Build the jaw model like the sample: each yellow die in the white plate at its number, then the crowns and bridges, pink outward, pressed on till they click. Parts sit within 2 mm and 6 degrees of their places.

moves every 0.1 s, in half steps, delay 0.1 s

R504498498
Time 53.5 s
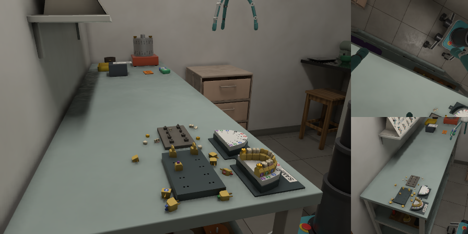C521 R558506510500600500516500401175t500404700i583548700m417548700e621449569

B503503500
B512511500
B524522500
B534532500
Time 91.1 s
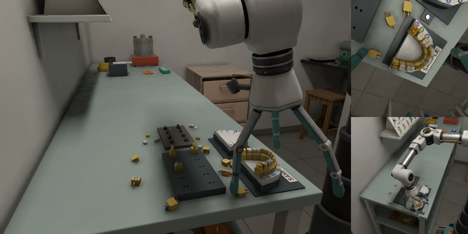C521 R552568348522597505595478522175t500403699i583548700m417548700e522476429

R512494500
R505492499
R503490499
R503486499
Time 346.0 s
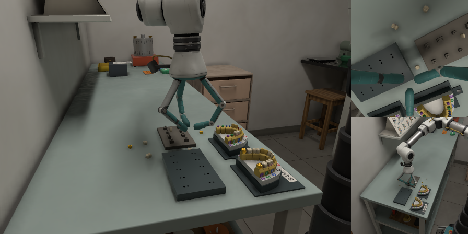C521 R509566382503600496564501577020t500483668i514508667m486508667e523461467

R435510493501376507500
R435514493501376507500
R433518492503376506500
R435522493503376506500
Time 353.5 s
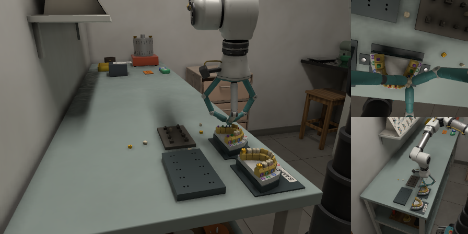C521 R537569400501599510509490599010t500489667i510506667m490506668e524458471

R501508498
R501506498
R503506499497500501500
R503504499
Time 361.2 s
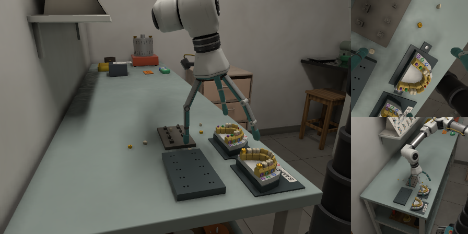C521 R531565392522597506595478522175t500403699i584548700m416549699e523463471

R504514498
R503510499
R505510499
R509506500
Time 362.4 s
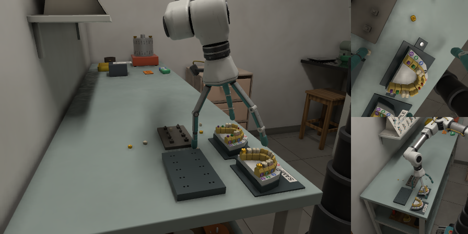C521 R537569393521598505595478522175t500403699i584548700m416549699e524465472

R513496501
R507492499
R503490499t500501500
R501486498
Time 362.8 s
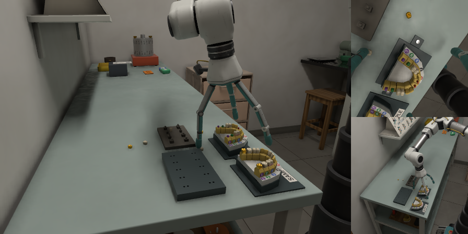C521 R539569394521598505595478522175t500404700i584548700m416549699e524464472

R499482497t500499500
R491470495
R483462493
R482466495
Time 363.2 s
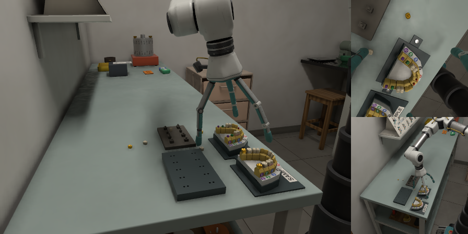C521 R539566394522597505595478522175t500404700i584548700m416549699e524463472

hold
hold
hold
hold
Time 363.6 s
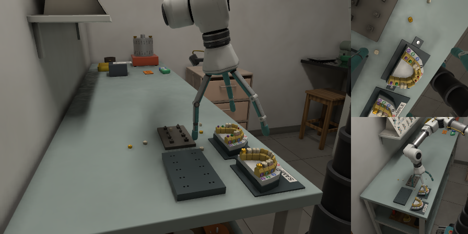C521 R536562393522597505595478522175t500404700i584548700m416549699e524461472

hold
R496486495499500502500
R488474493497500505500
R469468489496498511500
R455470486496496519500
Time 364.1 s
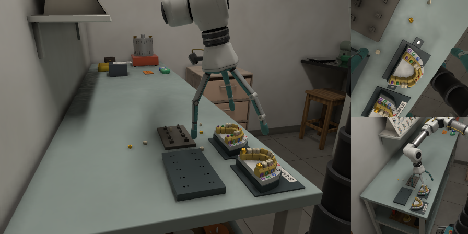C521 R535561393521598505595478522175t500404700i584548700m416549699e524460473

R451482486495496520500
R457494487496496519500
R473500491
hold
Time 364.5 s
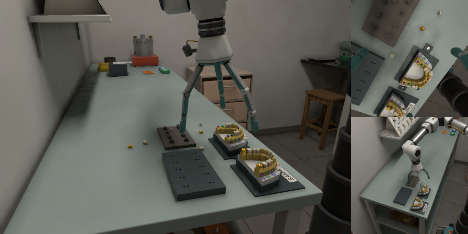C521 R528558391512599503596488525175t500404700i584548700m416549699e524457473

hold
hold
hold
hold
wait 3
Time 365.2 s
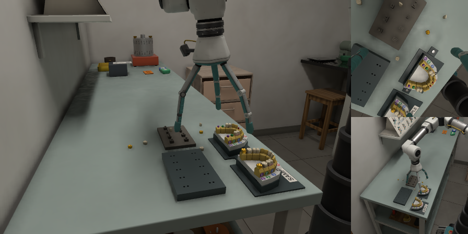C521 R526558391509600502596490525175t500404700i584548700m416549699e524457472

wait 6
R491494495498500503500t500506500i495497500m505497501
R479496493498498508500t500511500i490494500m510494501
R465512489497498514500t500510499i490495499m510494500
R460532489497496517500t500510499i491495499m509495499
R467546488497498514500t500511499i490495499m509495499
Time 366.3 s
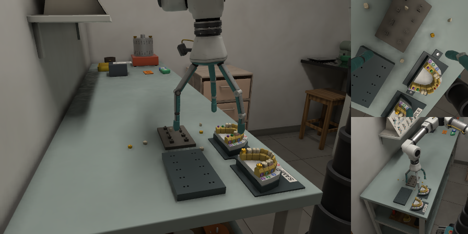C521 R522559390505600501596495526157t500415700i573542699m427542700e524456472

R480546491t500512500i489494500m510494500e495516488
R491532495t500512500i489493500m511494500e498514496
Rt500513500i488493500m511494500e500506500
Rt500512500i489493500m510494500
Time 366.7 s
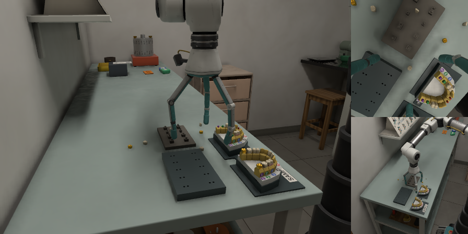C521 R518565388500600500596500527126t500431699i560534699m440535699e524459470

Rt500512500i489494500m510494500
Rt500513500i489494500m511494500
Rt500512500i489494500m510494500
Rt500512500i489494499m510494500
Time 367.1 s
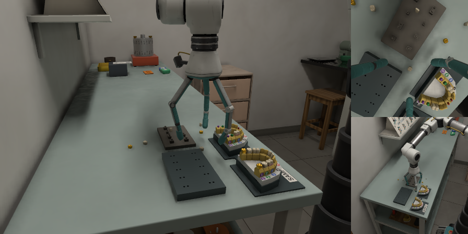C521 R518566388500600500596500527093t500448699i545526699m453527699e524459470

Rt500512489i490494489m510494494
Rt500512481i490494480m510494486
Rt500512471i490494472m510494476
Rt500511479i491495480m510494475
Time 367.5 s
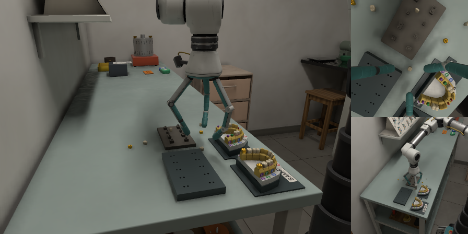C521 R518566388500600500596500527059t500464684i530517683m468519689e524459470

Rt500511488i491495489m509495483
Rt500510497i492495497m508495492
Rt500505500i495497499m507496498
Rt500505500i495497500
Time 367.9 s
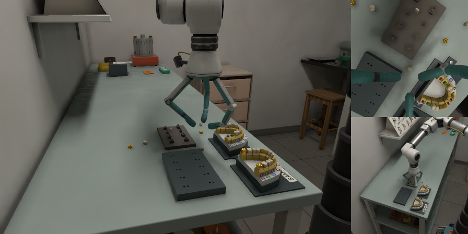C521 R518566388500600500596500527032t500479667i519511668m479512668e524459470

Rt500504500i496498500m504498500
Rt500501499i499499499m501499499
Rt500505497i494496497m507496497
R501504498t500501500i499500500m502499500
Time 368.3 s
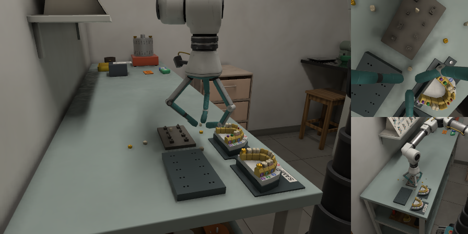C521 R518566388500600500596500527023t500482667i515509667m484509667e524459470

R503520499500498500500t500504499i495498499m504498499
R503538499500496500500t500499502i502501502m498501502
R503552499m499501501
R503558499502494501500
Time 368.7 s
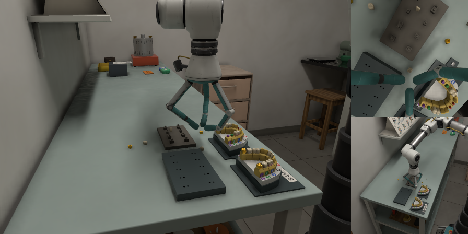C521 R518569388500600500596500528017t500485667i512507667m487508667e523460470

R503560499
R503558499
R502548501499498502500
R503536499
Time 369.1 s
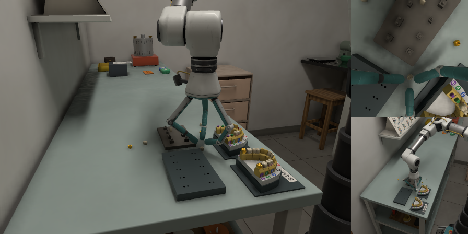C521 R518579389500600500595500530019t500484667i514508668m486508667e522466468

R503524499
R501514498
R503508499
R501504498
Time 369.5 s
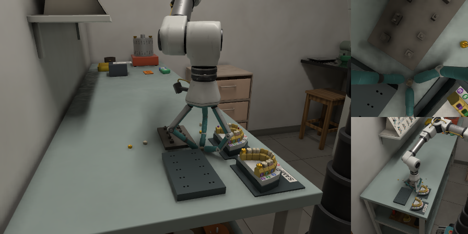C521 R518583389500600500595500530019t500484667i514508668m486508667e522469467

hold
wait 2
Rt500501500i499500500m500499500
Rt500505500i495498500m504498500
hold
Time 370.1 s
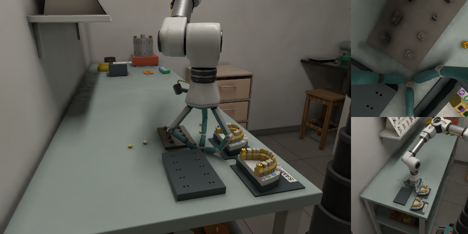C521 R518584389500600500595500530019t500484667i514508668m486508667e522469467

R503498499t500505500i496497500m504498500
Rt500505500i496497500m504498500
Rt500505500i500499500m500500501
Rt500501499i497499498m502499499
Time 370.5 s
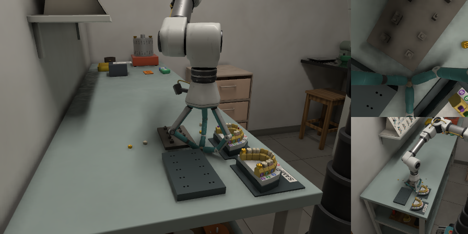C521 R518583389500600500595500530009t500490668i509505668m490506667e522469467

Rt500502497i495497496m505497496
Ri494497496
Rt500504498m506497497
Ri494498498m505497498
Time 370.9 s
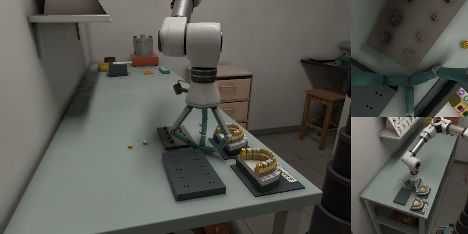C521 R518584389500600500595500530008t500491666i509505667m490506667e522469467

Rt500503499
hold
hold
R503494499
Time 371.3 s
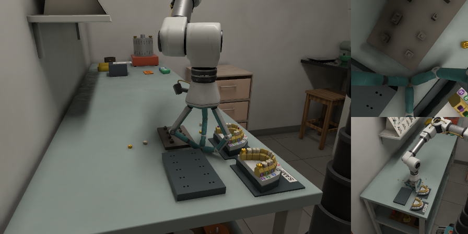C521 R518583389500600500595500530007t500492666i508505667m490505667e522469467

R503488499
R503482499
R502476497m507498497
R502470497
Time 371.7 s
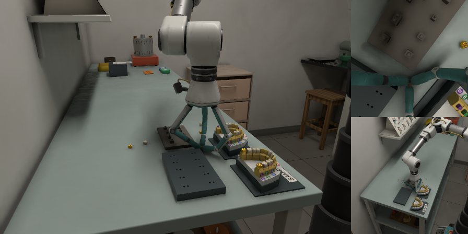C521 R518582389500600500595500530007t500492666i508505668m490505667e522469468

R504466498
R503472499
R503482499
hold
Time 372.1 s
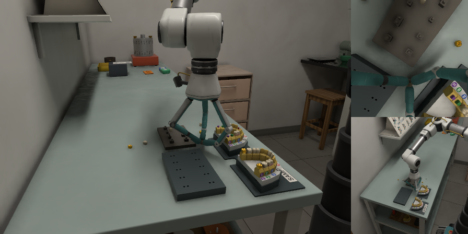C521 R518578389500600500595500530007t500492666i509505668m490506667e523466469

hold
hold
R504480500e502486501
R511464504500504500500
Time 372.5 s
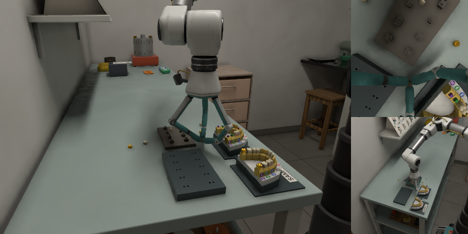C521 R518577389500600500595500530007t500492666i509505668m490506667e523466469

R528444516501514498500
R548438529501526498500
R566446542501536498500t500502500i494498496
R574464547501540498500
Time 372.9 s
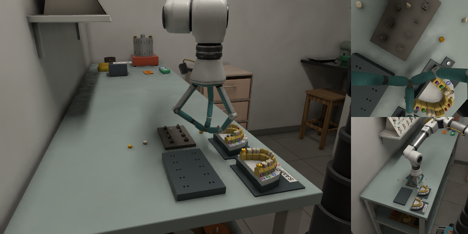C521 R522570392500600500597500523007t500492666i509505668m490506667e524461471

R568486543501536498500
R553502532501528498500
R533508519501518498500
hold
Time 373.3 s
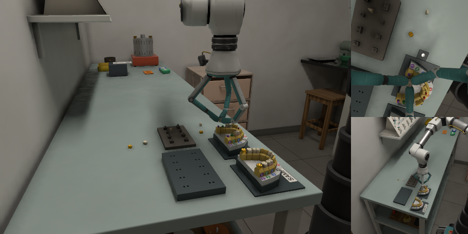C521 R532567398500600500600500505007t500491667i509505668m490506667e526459478

hold
hold
R503498499
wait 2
R503502499
R502506501500502500500
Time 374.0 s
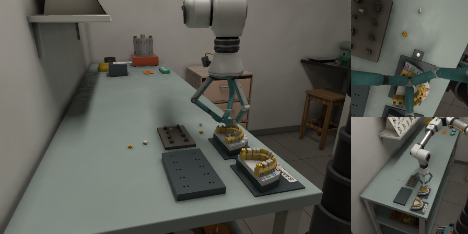C521 R533568399501600500600499502007t500491667i509505668m490506667e526459479

R502510501
R501510498e501502503
R501508498
R502506497
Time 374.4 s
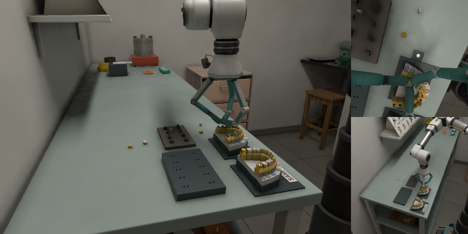C521 R533570399501600500600499501007t500491667i509505668m490506667e526460479

hold
R503502499
hold
hold
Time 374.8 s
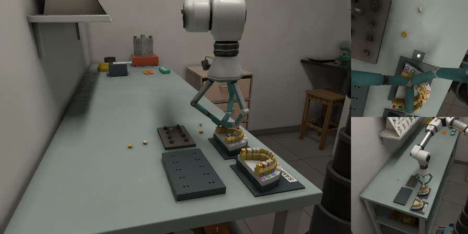C521 R533570399501600500600499501007t500491667i509505668m490506667e526460479

hold
hold
Rt500501499i494499497
Rt500501500i497499499m503499499
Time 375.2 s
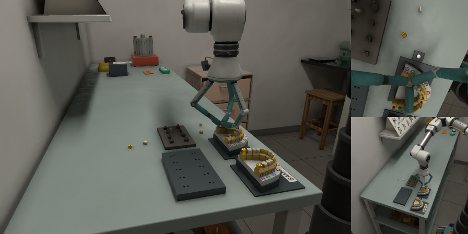C521 R533571399501600500600499501007t500491667i509505668m490506667e526460479

Rt500499500i500499500m500500501
Ri501500500m499501500
Rt500498500i502501500m498501500
Rt500498500i502502500m498501499
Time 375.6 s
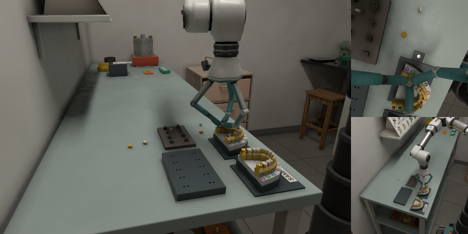C521 R533571399501600500600499501009t500490668i509505668m490506668e526460479

Rt500496500i503502500m497502500
Rt500494500i504502500
Rt500494500m498501500
Rt500495501
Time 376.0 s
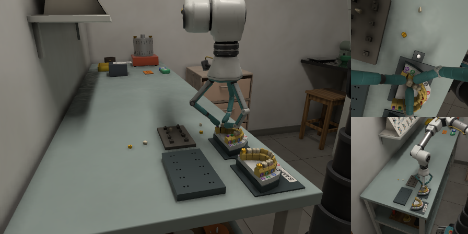C521 R533571399501600500600499501017t500486667i513507668m487508668e526460479

Rt500496501
hold
Rt500501500
Rt500502500
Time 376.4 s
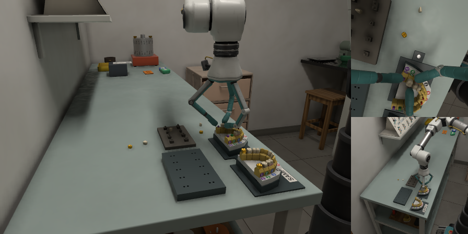C521 R533571399501600500600499501021t500482668i514508668m486508668e526460479

Rt500502500
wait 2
R504492498
R504488498
R502480497
R500474500500496500500
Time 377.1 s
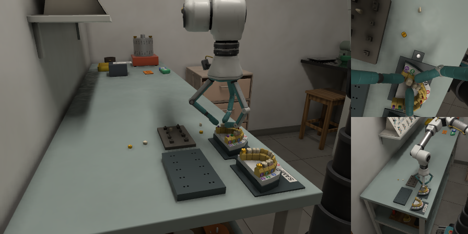C521 R533570399501600500600499501020t500483668i514508668m486508668e526460479

R494472506499482502500
R488474516499462502500
R480480528499438502500
R473486535500420500500e518492540
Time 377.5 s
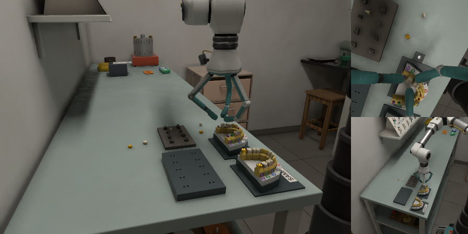C521 R531566401501600500599499517020t500483668i514508668m486508668e528458482

R467496541500406500500
R465504545499400502500
R464514546499396502500
R466524547501396503500
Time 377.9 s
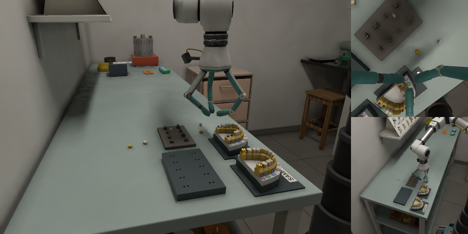C521 R526566407501600499582500557020t500483668i514508668m486508668e530457487

R469534542501406503500e514514531
R473544535501420503500e509522521
R482546524502442501500e504522514
R490546513502462501500e500526504
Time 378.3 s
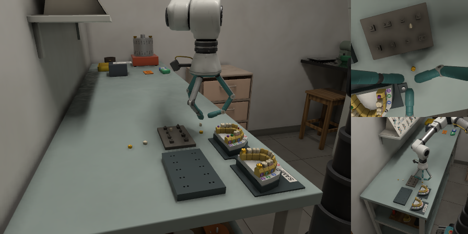C521 R521571413500600500547500588020t500483668i514508668m486508668e532459492

R496532507e499516502
hold
hold
hold
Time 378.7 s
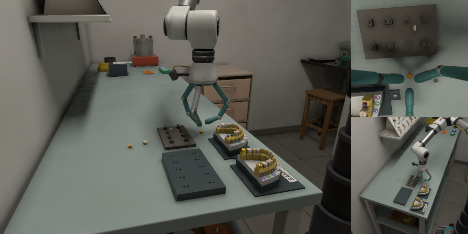C521 R520576415500600500536500593020t500483668i514508668m486508668e532462492

hold
R503514499
R503528499500502500500
R503536499
R501532498
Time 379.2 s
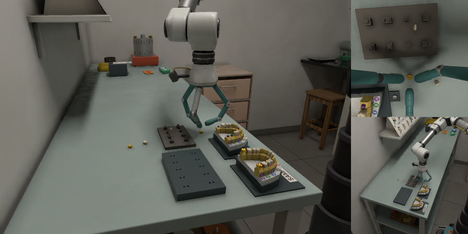C521 R520578415500600500536500593020t500483668i514508668m486508668e532463492

R501524498
R504516498
R503508499
R503504499
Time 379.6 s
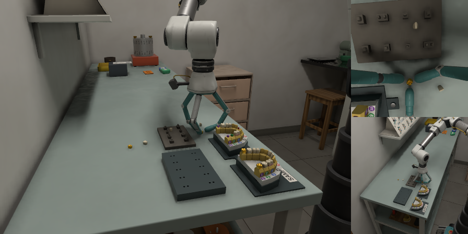C521 R520583415500600500536500593020t500483668i514508668m486508668e531466491

hold
hold
hold
Rt500503500i497499500m502498500
Rt500505500i495497500m504497500
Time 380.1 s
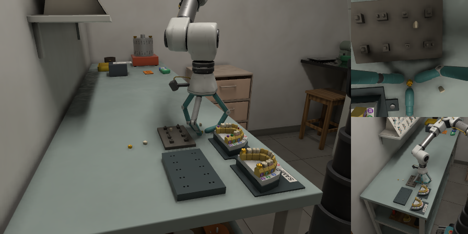C521 R520583415500600500536500593020t500483668i514508668m486508668e531466491

Rt500505500m504497500
Rt500505500i495497499m505498500
Rt500505500i495497499m505498500
Rt500501500i499500500m501500500
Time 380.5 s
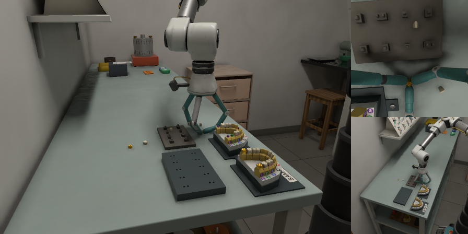C521 R520583415500600500536500593007t500490668i509505668m491505668e531466491

Rt500502498i497499498m503498498
Rt500503497i495497496m505497496
hold
hold
R501492498i496498498
